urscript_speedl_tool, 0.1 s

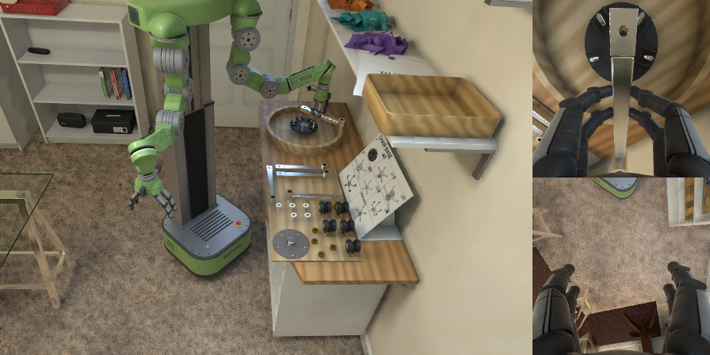R -343 1003 961, 0 100 0, 98 0 -19, 126, tips 18 -74 147, 18 74 147, -18 74 147, -18 -74 147. L 356 1040 1757, 0 100 0, 59 0 81, 19, tips 18 17 145, 18 -17 146, -18 -16 146, -18 17 146. Base. Camera 1978, 5 65 76, 100 -7 0

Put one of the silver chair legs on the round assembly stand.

speedl(in_tool([0.000, 0.000, 0.000, 0.00, 0.00, 0.00]), a=5) # right
rq_move(0) # right
set_thumb([0.000, 0.000, 0.000]) # right
set_index([0.000, 0.000, 0.000]) # right
set_middle([0.000, 0.000, 0.000]) # right
set_ring([0.000, 0.000, 0.000]) # right
speedl(in_tool([0.000, 0.004, 0.007, 0.00, 0.00, 0.00]), a=5) # left
rq_move(248) # left
set_thumb([0.000, 0.000, 0.000]) # left
set_index([0.000, 0.000, 0.000]) # left
set_middle([0.000, 0.000, 0.000]) # left
set_ring([0.000, 0.000, 0.000]) # left
set_base([0.000, 0.000, 0.00])
